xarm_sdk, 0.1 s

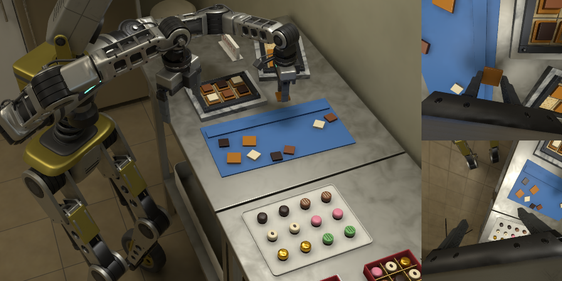R 403 22 315, 0 0 -100, 0 100 0, 110. L 443 450 75, 0 -1 -100, -69 72 -1, 40. Base. Camera 1203 -876 1329, -45 57 -69, 81 59 -4
right.set_servo_cartesian([402.9, 22.4, 314.9, 180.0, 0.0, 180.0])
right.set_gripper_position(850)
left.set_servo_cartesian([442.6, 449.9, 74.9, -179.6, -0.4, -136.3])
left.set_gripper_position(313)
base.move(0.0, 0.0, 0.0)

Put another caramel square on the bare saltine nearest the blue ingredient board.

right.set_servo_cartesian([403.0, 22.3, 314.8, 180.0, 0.0, 180.0])
left.set_servo_cartesian([422.0, 495.5, 75.1, -179.9, 0.0, -137.4])
left.set_gripper_position(285)
